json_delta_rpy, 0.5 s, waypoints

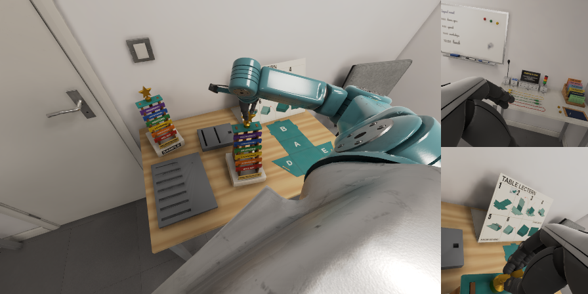R 380 -434 1082, 1 -1 -100, 33 -94 1, 6, tips 10 36 122, 21 50 121, 6 64 125. L 380 486 1344, 75 14 -64, 15 -99 -4, 96, tips 15 12 123, 21 -106 124, 4 -106 125. Base. Head -42 51. Camera 89 -49 1480, 47 -42 -77, -67 -75 0

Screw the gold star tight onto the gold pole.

{"right": {"position": {"x": 2.4, "y": -1.4, "z": -1.3}, "rotation": {"roll": 0.3, "pitch": 0.5, "yaw": -1.7}, "grip": 0.00, "thumb": {"thumb_x": 20.9, "thumb_y": 37.0, "thumb_z": -21.0}, "index": {"index_x": -1.5, "index_y": -8.1, "index_z": -4.0}, "middle": {"middle_x": -0.9, "middle_y": -18.5, "middle_z": -8.0}}, "left": {"position": {"x": 1.1, "y": -1.7, "z": -0.1}, "rotation": {"roll": 0.1, "pitch": 0.2, "yaw": 0.0}}, "base": {"forward": -0.1, "left": 0.0, "turn_left": 0.0}}
